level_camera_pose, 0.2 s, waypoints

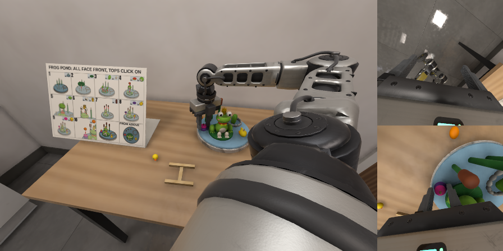R 63 357 440, 0 100 0, 89 0 46, 32. L -458 277 -129, 0 100 0, -13 0 99, 110. Base. Head -53 39. Camera 409, 0 63 77, 100 0 0
R516589360500600500589500546032 L385569218500600500487500599110 B500500500 E500500

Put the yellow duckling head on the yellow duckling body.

R516589360500600500589500546041 E501500
